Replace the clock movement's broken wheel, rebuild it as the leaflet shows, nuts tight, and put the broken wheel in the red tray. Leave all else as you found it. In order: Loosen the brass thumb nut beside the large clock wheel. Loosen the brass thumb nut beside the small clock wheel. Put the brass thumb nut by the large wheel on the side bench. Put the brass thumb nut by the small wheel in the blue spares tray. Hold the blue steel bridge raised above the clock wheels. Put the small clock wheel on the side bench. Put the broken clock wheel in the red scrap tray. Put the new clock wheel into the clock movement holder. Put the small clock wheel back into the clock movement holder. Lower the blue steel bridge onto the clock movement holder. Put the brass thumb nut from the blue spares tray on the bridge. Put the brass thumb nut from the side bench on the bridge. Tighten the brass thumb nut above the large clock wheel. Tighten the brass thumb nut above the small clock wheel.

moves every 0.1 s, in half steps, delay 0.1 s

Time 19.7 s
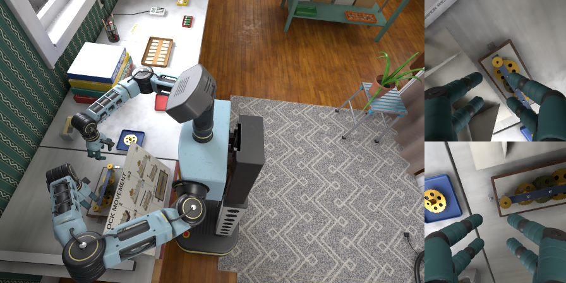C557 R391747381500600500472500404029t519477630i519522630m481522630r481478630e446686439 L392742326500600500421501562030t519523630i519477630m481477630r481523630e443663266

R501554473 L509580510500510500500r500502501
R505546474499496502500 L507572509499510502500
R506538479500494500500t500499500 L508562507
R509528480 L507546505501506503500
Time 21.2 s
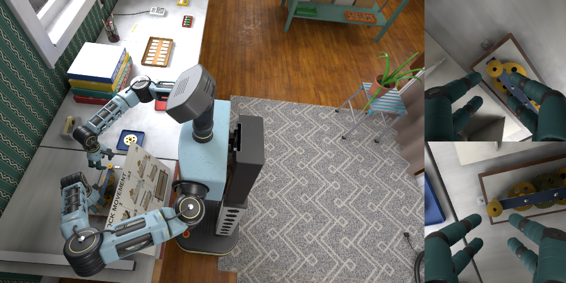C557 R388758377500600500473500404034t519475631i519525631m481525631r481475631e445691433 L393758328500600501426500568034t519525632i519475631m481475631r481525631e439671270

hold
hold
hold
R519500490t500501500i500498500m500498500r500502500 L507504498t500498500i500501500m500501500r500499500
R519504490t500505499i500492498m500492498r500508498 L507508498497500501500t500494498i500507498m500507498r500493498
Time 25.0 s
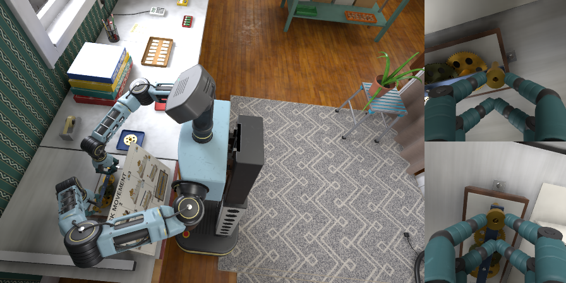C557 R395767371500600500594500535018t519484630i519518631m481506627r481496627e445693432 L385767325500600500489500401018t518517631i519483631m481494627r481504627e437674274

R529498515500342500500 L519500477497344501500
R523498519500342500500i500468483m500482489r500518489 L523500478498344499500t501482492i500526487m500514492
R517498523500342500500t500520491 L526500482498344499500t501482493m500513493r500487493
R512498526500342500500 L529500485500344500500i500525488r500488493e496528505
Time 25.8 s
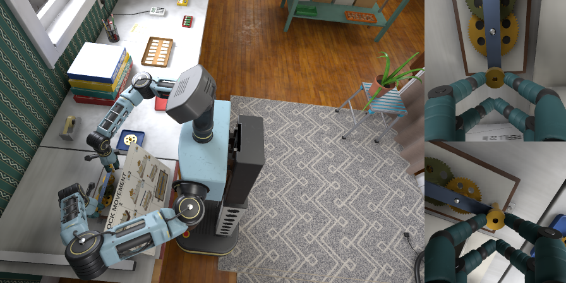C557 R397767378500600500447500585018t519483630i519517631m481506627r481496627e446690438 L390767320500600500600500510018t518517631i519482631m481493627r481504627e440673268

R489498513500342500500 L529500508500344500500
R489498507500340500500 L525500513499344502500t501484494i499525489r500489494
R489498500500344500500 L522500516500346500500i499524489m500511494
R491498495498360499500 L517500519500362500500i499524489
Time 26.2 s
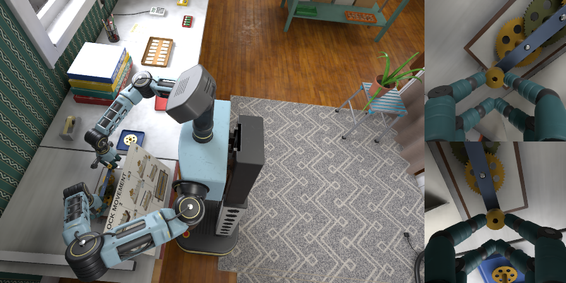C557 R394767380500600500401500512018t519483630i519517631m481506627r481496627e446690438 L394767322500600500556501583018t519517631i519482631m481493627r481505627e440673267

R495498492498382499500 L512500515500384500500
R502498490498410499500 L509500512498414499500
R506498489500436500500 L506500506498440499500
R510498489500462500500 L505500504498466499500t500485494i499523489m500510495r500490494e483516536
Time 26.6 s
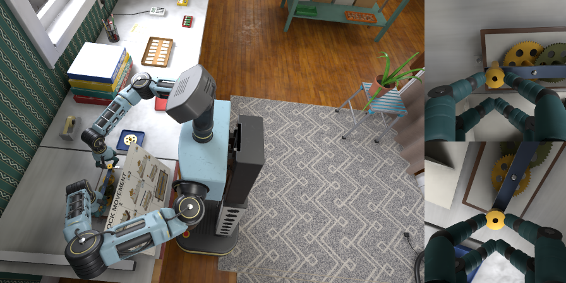C557 R391767380500600500410500457018t519483630i519517631m481506627r481496627e446690436 L394767325500600500503500600018t519517631i519482631m481493627r481504627e439673269

R514498490500480500500 L506500500499484502500
Li499523490r500491495
Li499523489r500490495
Li499524489m500511495
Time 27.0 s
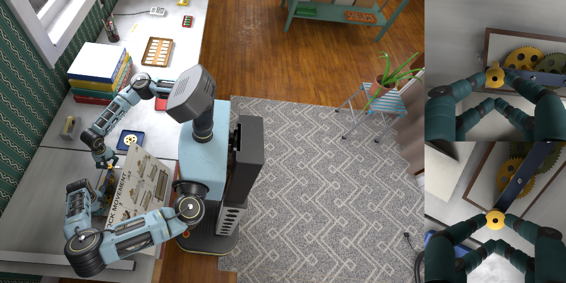C557 R391767380500600500413500451018t519483630i519517631m481506627r481495627e445690436 L394767325500600500496500600018t519517631i519482631m481493627r481505627e439672269

R516498491
Rt500510496i501483493m500491495r500509495 Lt500492497i500513495m500506497r500495497
R516498491500500500500t500501500i500501500m500501500r500501500 L505500498498504499500t500499500i500499500m500500499r500500499
R519498494500526500500t500498500i500502500m500502500r500498500 L505500493498530499500t500502500i500498500m500498500r500502500
R527498497500570500500t500497500i500504500m500503500r500496500 L503500486498574499500t500504500i500496500m500496500r500504500
R532500499498612499500m500503500 L499500478500614500500t500504500i500496500m500496501e491530514
R536500496498636499500t500498500m500502500 L496500475500638500500m500497500r500503500e491530514
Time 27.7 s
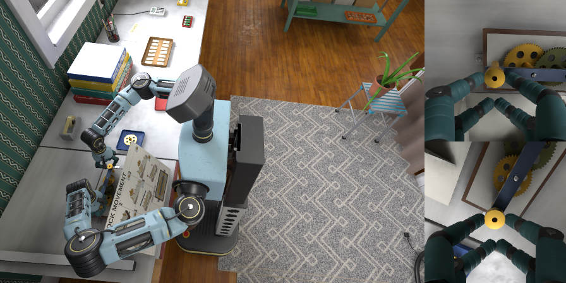C557 R392767380500600500404500472025t519480631i519520631m481509627r481493627e446690437 L394767324500600499519501598026t519520631i519478631m481490627r481508627e440673268

R534500495500646500500t499500500m500507502r500492502 L491500478500648500500t500501500i500499500m500495501r500506501e489526519
R531500490500648500500t500500501m500508502r500490503 L488500481500650500500i500501500m500493502r500509503e484530526
R528500487500648500500m500509502r500490503 L486500486500650500500m500492503r500509503e483530530
R525500484500650500500t500499500m500507502r500493502 L484500490500650500500m500493502r500508502e482534532
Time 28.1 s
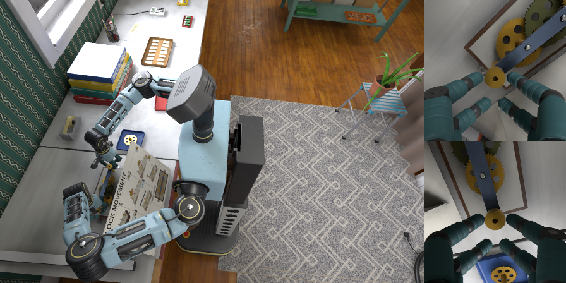C557 R396767379500600500414500552027t519479631i519522631m481516629r481485629e446690439 L392767321500600500585500553029t519522631i519477631m481485629r481515629e440674267

R520500480500650500500r500495501 L484500496500652500500r500505502e480534537
R516500478500650500500r500497501 L485500501498652499500m500497501e478534543
R511500476500650500500 L485500507500652500500r500502501e476534549
R506500477500650500500 L487502512500650500500e475534551
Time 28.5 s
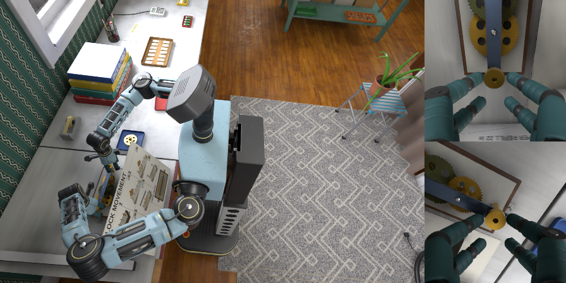C557 R398767376500600500483500598028t519478631i519522631m481521631r481479631e446691437 L389767320501600500596499470028t519522631i519478631m481479631r481521631e440676268

R502500477500650500500e489514447 L491500518500652500500e475534551
R497500478500648500500 L496500522500652500500e477534553
R494498481500648500500 L502500524500652500500e480532550
R492498482500648500500 L506502525500652500500e479532552
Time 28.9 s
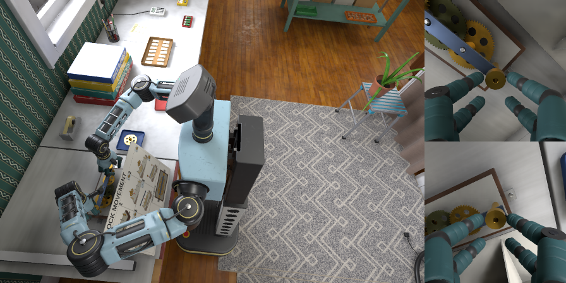C557 R397767372500600500563500578028t519478631i519522631m481521631r481478631e445692433 L386767323501600500541499409028t519522631i519478631m481478631r481522631e438678271

R490498486500648500500 L510500525500652500500e479526552
R491498488500646500500 L516502525500652500500
R492500493500646500500 L520500522500652500500
R493498495500646500500 L524500521500652500500
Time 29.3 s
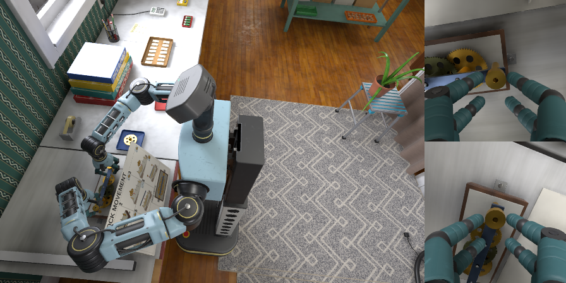C557 R394767371500600500600500504028t519478631i519522631m481521631r481478631e445693430 L386767326500600500458500409028t519522631i519478631m481478631r481522631e437679272

R496498499500646500500 L528500516500650500500e488524532
R499498502499644502500 L529500513500650500500e489518530
R504498508499644502500 L530500506500650500500e491514526
R507496511497644501500 L529500502500650500500
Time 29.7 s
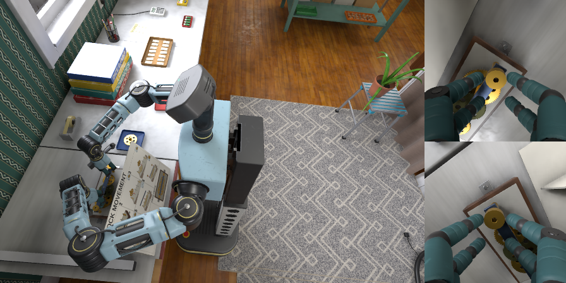C557 R390767373500600500561500421028t519478631i519522631m481521631r481478631e445694430 L389767329500600500402500482028t519522631i519478631m481478631r481522631e438680272

R509496510498634499500 L529500498498640499500
R514496507498616499500 L525502494498622499500
R518498502498590499500 L519500494500596500500
R520498499498564499500 L515502495500570500500e489518526
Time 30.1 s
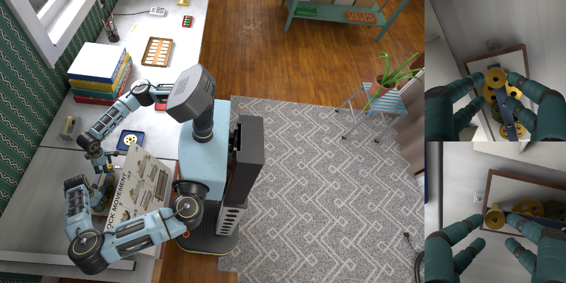C557 R389767376500600500499500400028t519478631i519522631m481521631r481478631e445695432 L392767329500600499411500546028t519522631i519478631m481478631r481522631e438680270

R519496494498538499500 L510500495500544500500e487510529
L508500496499524502500e487512529
hold
hold
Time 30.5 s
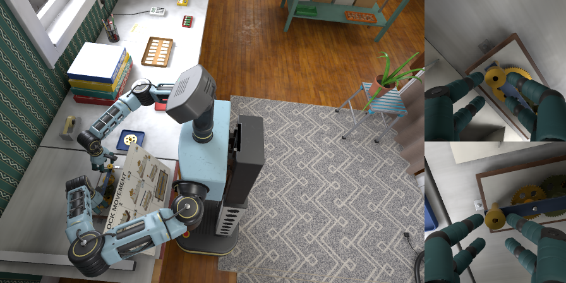C557 R389767377500600500473500404028t519478631i519522631m481521631r481478631e446695432 L393767328500600500426500567028t519522631i519478631m481478631r481522631e439679269

L505500498498500499500
hold
hold
Rt500504500i500495500m500496500r500505500 Lt500495500i500505500m500505500r500495500
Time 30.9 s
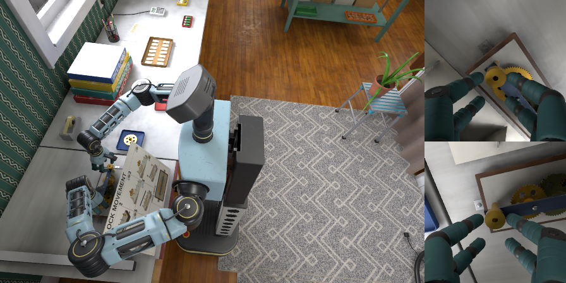C557 R389767377500600500473500404028t519478631i519522631m481521631r481478631e446695432 L393767328500600500427500568028t519522631i519478631m481478631r481522631e439679269

L505500498500498500500
R520498486499490502500t500504500r500505500 L504500499500496500500t500495500i500505500m500505500r500495500
R520498486499486502500t500499500i500501500m500496500r500504500 L504502499499490502500t500499500i500501500m500501500r500499500
R519498483500470500500t500503499i500495498m500497499r500504498 L502502501497476501500t500494497i500508497m500507497r500493497
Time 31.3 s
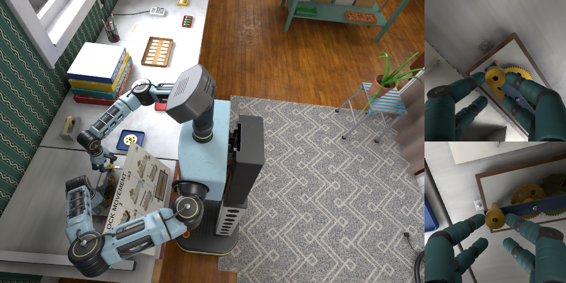C557 R389767377500600500474500403022t519481631i519519631m481518631r481483631e446695433 L393767328500600500426500567021t519519632i519481631m481483631r481517631e439679269

R518496479498448499500t500508497i500487495m500490496r500511495 L499502502497454501500t500489496i500516494m500514494r500486494
R518496473498410499500t500513495i500480492m500484493r500516492 L492500504498416499500t500486495i500520492m500517492r500482492
R522496468498374499500r500514494 L490500505500380500500t500487495r500487494e481518546
R525496466499350502500t500512496i500480492m500491496 L486500503500356500500t500487495m500508497r500492497e480520550
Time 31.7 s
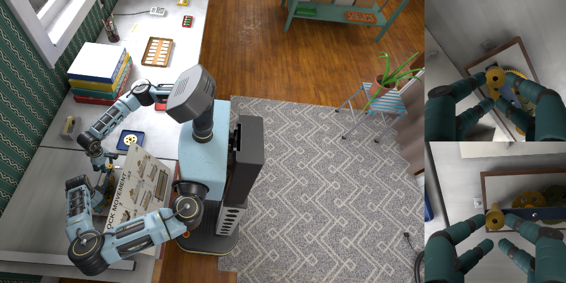C557 R389767375500600500504500400019t519482630i519518630m481507627r481494626e445695431 L392767329500600499409501541018t519517631i519483631m481494626r481506627e438680271

R529496468499340502500 L485500499500348500500e480516550
R534496472499338502500 L487500495498344499500
R537496475500338500500 L489500490498344499500
R538496482500338500500 L494500487498344499500
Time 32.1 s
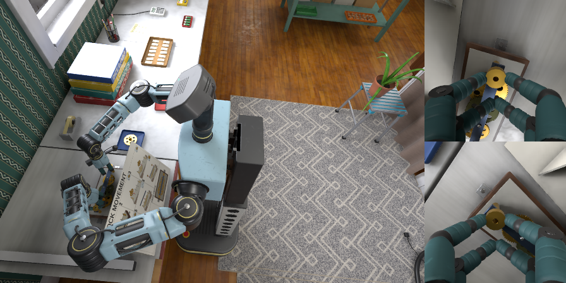C557 R390767372500600500578500438019t519483630i519518631m481507627r481495626e445694430 L388767329501600500409501458018t519518631i519483631m481494627r481506627e437680273

R538498488500338500500 L498500482498344499500e489520530
R537498496500338500500 L503500480498344499500e490514528
R535498502500340500500 L508500477498344499500e491510524
R533498508500340500500 L514500478498344499500e489512524
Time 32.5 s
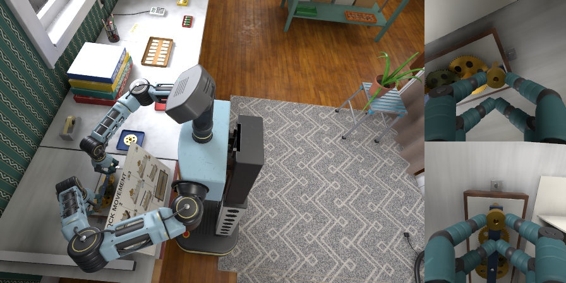C557 R394767371500600500598500522019t518483630i519518631m481507627r481495626e445693432 L385767326501600500476501403018t518518631i519483631m481494627r481506627e438679272

R529498515500340500500 L519500477498344499500e491512520
R525498520500340500500 L523500478498344499500e492512516
R520498522500340500500 L526498480498344499500e492512516
R515498524500340500500 L529498485498344499500e492512516
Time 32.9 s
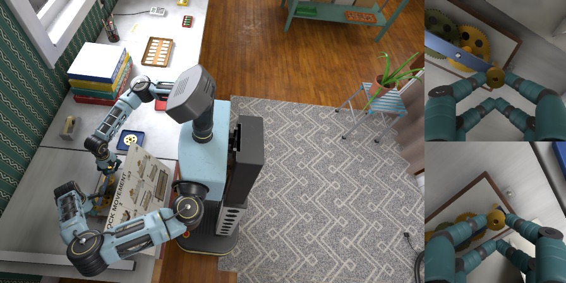C557 R397767373500600500544500590019t518483630i519518631m481507627r481495626e446691435 L386767322500600500561500420018t518517630i519483631m481494627r481506627e439677269

R508498526500340500500 L532498488498342499500e492510516
R502498524500340500500 L532498494498342499500e491510518
R498498523500340500500 L532500499500342500500e487510523
R494498517500340500500 L532500505500344500500e486506527
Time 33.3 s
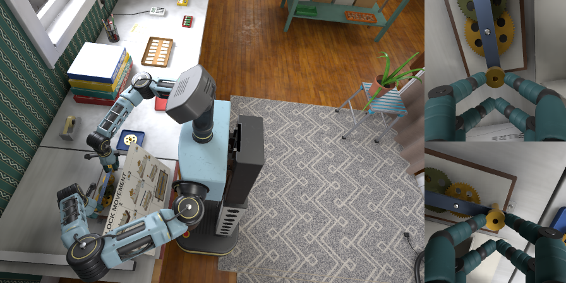C557 R397767377500600500457500590019t518483630i519518631m481507627r481495626e446690438 L390767320500600500600500498018t519517630i519483631m481494627r481506627e440675266

R491498514500340500500 L528500510500344500500e485506531
R489498507500340500500 L524498515498344499500e479510539
R489498502500344500500 L521498518498346499500e478512543
R491498497500360500500 L517498519498362499500i499520491e478514543
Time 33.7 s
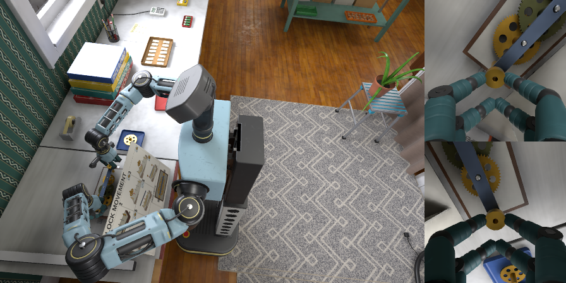C557 R395767380500600500403500523019t518483630i519518631m481507627r481495626e446689438 L393767321500600500565500576018t519517630i519482631m481494627r481506627e440673267

R496498492500382500500 L511500517499384502500e477514545
R502498490500410500500 L508500513499414502500
R506498489500436500500 L505500508500440500500
R510498491498460499500 L505500504500464500500
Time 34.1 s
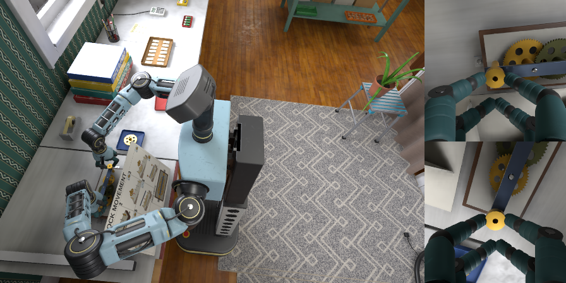C557 R392767380500600500408500461019t519483630i519518631m481507627r481495626e445689436 L394767324500600500507500600018t519517630i519482631m481494627r481506627e439672269

hold
hold
hold
hold
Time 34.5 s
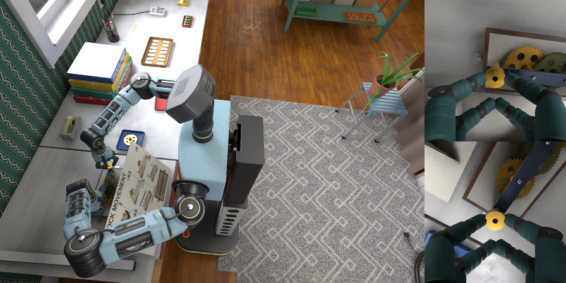C557 R391767380500600500413500451019t519483630i519518631m481507627r481495626e445689436 L394767325500600500496500600018t519517630i519483631m481494627r481506627e439672269

Li499520492
hold
Li499520492
R515496493500496500500 Li499520492
Li499520492
Li499520492
Li499520492
Li499520491
Lt500488496i499520491
Rt500509497i500484494m500495498r500505498 Lt500491497i499515494m500506497r500494497
R515496495500498500500t500503499i500495498m500498499r500502499 L505500498497502501500t500497499i500505498m500502499r500498499
R517496495500508500500t500499500i500501500m500501500r500499500 L505500498497512501500t500501500i500499500m500499500r500501500
R522498497500548500500t500497500i500503500m500503500r500497500 L503500491500552500500t500503500i500497500m500497500r500503500
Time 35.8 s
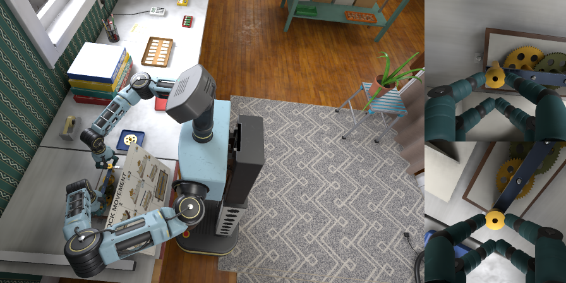C557 R391766380500600500412500452021t519481631i519519631m481508627r481494627e445689436 L394767325500600500498500600021t519518631i519481631m481493627r481507628e439672269

R528498499498594499500t500497500i500503500m500503500r500497500 L502500484500596500500t500504500i500496500m500496500r500504500
R532500499498628499500 L497500478500630500500e491530514
R533500497498642499500t500500499m500506502r500493502 L494500476500644500500t500500499e490530516
R532500493500646500500t500501500m500508503r500491503 L490500480500648500500t500499500m500496501r500504501e488526521
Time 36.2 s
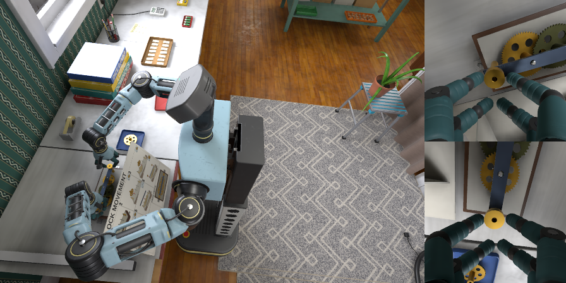C557 R394766380500600500401500512027t519478630i519521631m481511627r481490627e446689438 L394767322500600500556500583028t519522630i519478631m481489627r481510628e440673267

R532500488500648500500t500501500 L487500483500650500500i500501500m500492502r500508502e484532526
R527502484500650500500m500504501 L485500488499650502500t500501501m500491503r500509503e482530532
R524502481500650500500t500499500m500503500r500497501 L484500492499650502500r500508502e481534534
R518502479500650500500m500502500 L484500498500650500500m500495501e479536539
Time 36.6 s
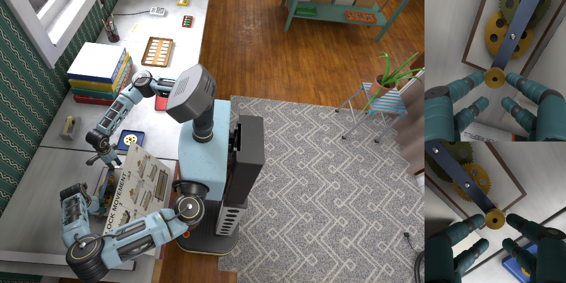C557 R397766378499600500444500583026t519479631i519522631m481518630r481483630e446690439 L390767320500600501599500513027t519522631i519478631m481481630r481518630e440675266

R514500478500650500500r500497500 L483500505500652500500m500497501r500503501e477536545
R508498477500650500500m500502501r500497501 L488500510500652500500e475534551
R504498478499650502500m500503501r500497501 L490502516500652500500e477532551
R499500478499650502500 L493500519500652500500e476530555
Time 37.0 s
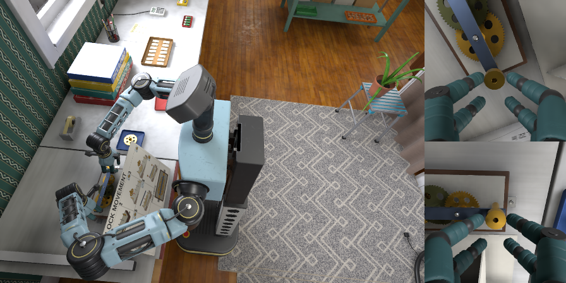C557 R398766374500600500525500597027t519478631i519522631m481520630r481480630e446691436 L387767321501600501575500434027t519522631i519478631m481479631r481521631e439677269

R497500478500648500500 L498500523500652500500
R494500481500648500500r500499500 L504500525500652500500i500499500
R491498484500648500500r500499500 L509500527500652500500
R490498488499648502500 L514500526500652500500e483528547
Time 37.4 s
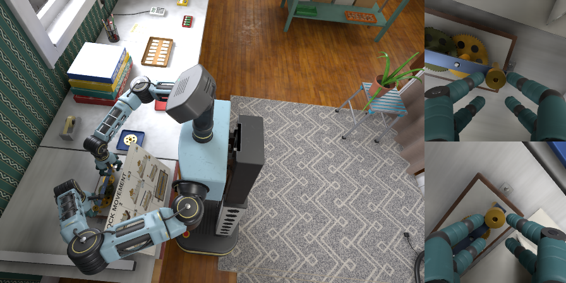C557 R396766371500600501589500545027t519478631i519522631m481521631r481479631e445692432 L385766325501600500499500400027t519522631i519478631m481478631r481522631e438679271

R490498492497646501500 L519500524500652500500e484524545
R491498495497646501500 L523500523502652501500e485518541
R492498499498646499500 L527500520500652500500
R497498503498646499500 L528502516500652500500
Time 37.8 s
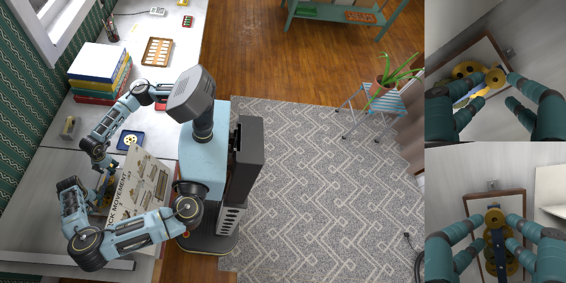C557 R392766371500600500593500462027t519478631i519522631m481522631r481478631e445693430 L387766328501600500424500435028t519522631i519478631m481478631r481522631e437679273

R501498504498644499500 L530502511500650500500
R504496508500644500500 L530500505500650500500e492518523
R507496509498640499500 L530500498500646500500e494518517
R512498509498626499500e497510473 L525500494500632500500e493514519
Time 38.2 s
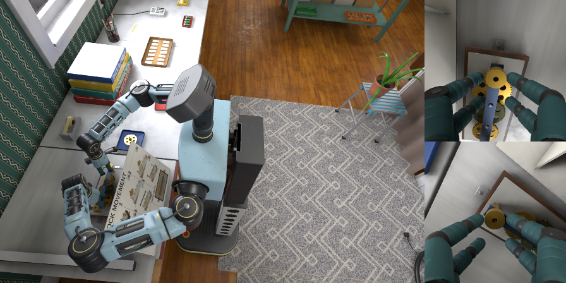C557 R389766374500600500533500406027t519478631i519522631m481522631r481478631e445695430 L390767329500600499401500513028t519522631i519478631m481478631r481522631e438680271

R515498505497604501500 L522500493500610500500e494514517
R519496500498576499500 L517500493500582500500
R520496497500550500500 L515500495500558500500
R520496492498526499500 L510500495500534500500
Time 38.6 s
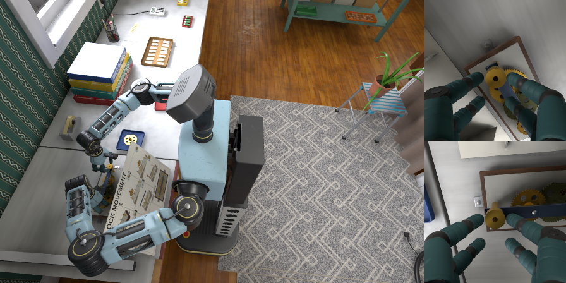C557 R389766377500600500477500403027t519478631i519522631m481522631r481478631e445694432 L393767328500600500424500565028t519522631i519478631m481478631r481522631e439679269

hold
hold
hold
R519498488500494500500
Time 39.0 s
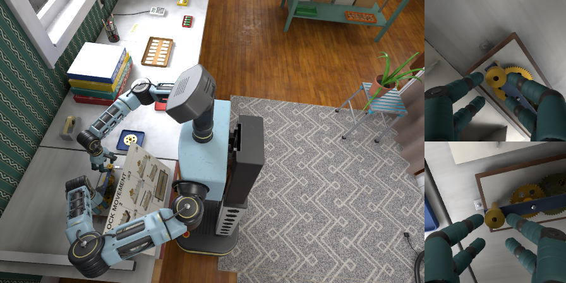C557 R389766377500600500473500404027t519478631i519522631m481522631r481478631e445694433 L393766328500600500427500568028t519522631i519478631m481478631r481522631e439680269

hold
hold
R519496488t500504500i500495500m500496500r500504500 L504500499497498501500t500495500i500505500m500505500r500495500
R519496488497492501500
R519496488497490501500r500504500 L504500499497496501500t500495500r500495500
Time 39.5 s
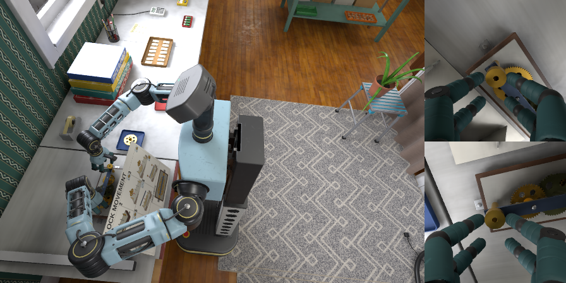C557 R389766377500600500473500404023t519480631i519519631m481519631r481481631e445694432 L393766328500600500426500567022t519519631i519481631m481481631r481518631e439679269

R517496487498486499500t500498500i500501500m500496500r500504500 L504500499500492500500t500501500i500505500m500504500r500496500
R519496483500470500500t500501500i500498499m500499500r500501500 L502500501500476500500t500496499i500505499m500504499r500496499
R518498479500448500500t500505499i500490497m500493498r500507498 L499502502500454500500t500491497i500512496m500511496r500490496
R520498473500408500500t500511497i500483494m500487495r500513495 L492502504498416499500t500485494i500518492m500516492r500484492
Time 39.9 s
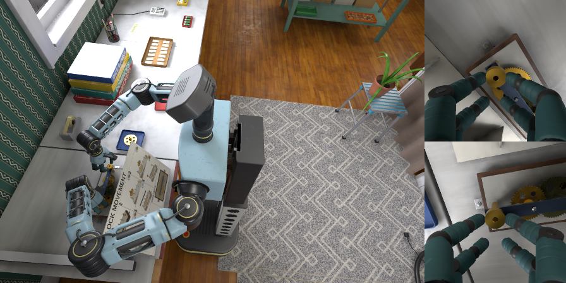C557 R389766376500600500484500401022t519481631i519519631m481516630r481484630e445694432 L393766328500600500419500559020t518518631i519482631m481487630r481513630e439680270

R522498470498374499500t500513496i500479492m500484493r500517493 L487500506498380499500i500519492m500514493r500485493e480518550
R527496467500350500500t500512495i500481492r500512494 L486500503498356499500t500485495i500520492m500510496e479516552
R530496468499342502500t500513495i500479491m500492496r500508496 L485500499497348501500m500508497
R534496472499340502500 L487500495497346501500
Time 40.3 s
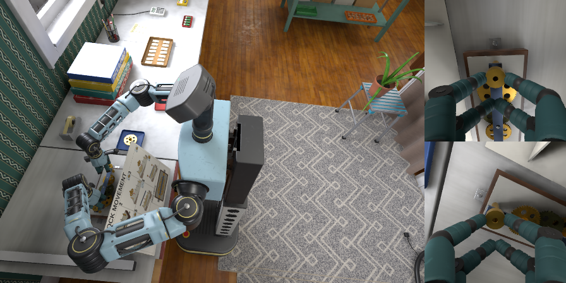C557 R389766373500600500554500416019t519482630i519518631m481506627r481494627e445694430 L389767329501600500400501490018t518518631i519483631m481494627r481506627e437680272

R536498477500338500500m500493497 L490500492497344501500i500519492e485522541
R538498484500338500500 L494500487498344499500e486518538
R538498490500338500500 L498500482498344499500e488516534
R537498496500340500500 L503500480498344499500e490514528
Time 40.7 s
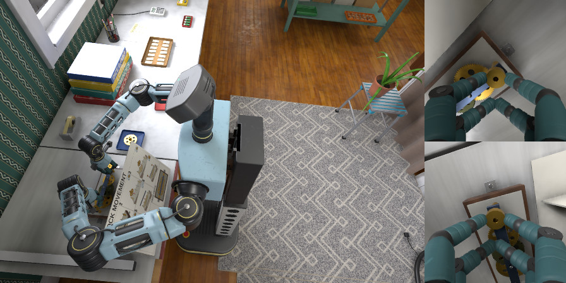C557 R393766371500600500599500489019t518483630i519518631m481506627r481494627e444693430 L386766327501600500445500416018t518518631i519483631m481494627r481506627e437679273

R535498504500340500500 L508500477498344499500
R533498510500340500500 L514500478498344499500
R529500515500340500500 L519500477498344499500e491514518
R523500519500340500500 L523500478498344499500e492512516
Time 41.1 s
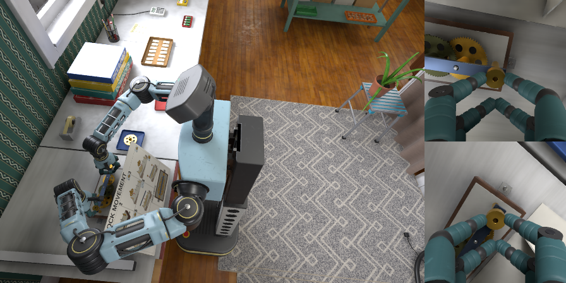C557 R396766372500600500571500570019t518483630i519518631m481506627r481494627e445691434 L385766323501600500531500405018t518517631i519482631m481494627r481506627e438678270

R519500524500340500500 L526500482498344499500e491510518
R512500526500340500500 L529500485498344499500e491508518
R508500526500340500500 L529500489498342499500t501487495i499520492m500507497r500493497
R502498524500342500500 L532500494498342499500
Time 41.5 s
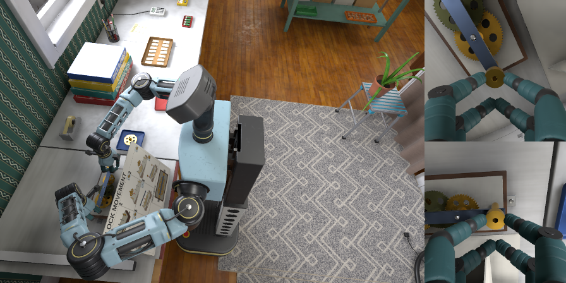C557 R398766376499600500489500599019t518483630i519518631m481506627r481494627e446690437 L388766320500600500594500465018t518517631i519482631m481494627r481506627e440676268

R496498522500342500500 L532500499497342501500e487512523
R491500518502340501500 L530500505497344501500t500488495i499519492m500506497e486510527
R489500513500340500500 L528500510500344500500i499519492r500493497e485504531
R488498509500340500500 L524500515500342500500i499519492
